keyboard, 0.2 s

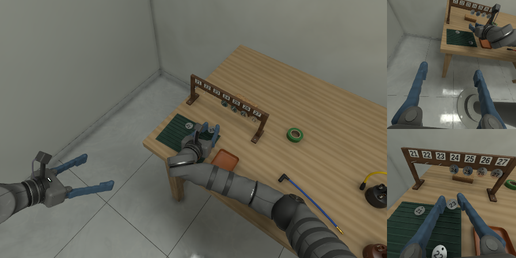R 72 760 513, 42 39 82, 91 -19 -38, 31. L -298 674 291, 54 62 57, 75 -5 -66, 124. Camera 829, 0 83 56, 100 0 0

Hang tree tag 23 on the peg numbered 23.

R> a1 r14 w7 i2 q8 l10 x3
